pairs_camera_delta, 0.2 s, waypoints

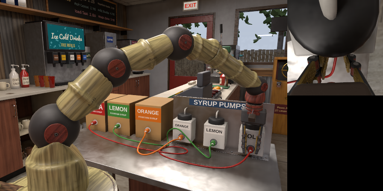R 466 230 933, 4 97 23, 88 8 -47, 33. Base. Camera 1264, -1 -98 -18

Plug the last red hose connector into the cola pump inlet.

position x=-7 y=-28 z=-19 rotation rx=+0.3 ry=+0.0 rz=-0.1 grip=+17 | base forward=+0 left=+0 turn_left=+0.0
